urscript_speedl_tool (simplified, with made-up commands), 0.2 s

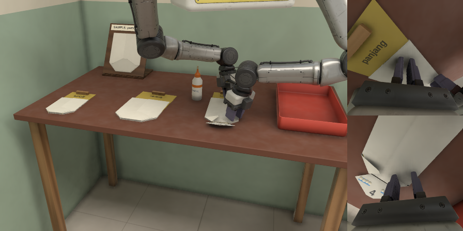R 220 494 1040, -14 97 21, 83 0 56, 29. L 232 496 1201, 12 97 -23, 43 -26 -87, 12. Base. Camera 516, 0 43 90, 100 0 0

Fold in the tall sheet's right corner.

right: speedl(in_tool([0.003, -0.045, -0.105, -0.05, -0.16, 0.50]), a=5)
right: rq_move(145)
left: speedl(in_tool([0.000, 0.000, 0.000, 0.00, 0.00, 0.00]), a=5)
left: rq_move(219)
set_base([0.000, 0.000, 0.00])
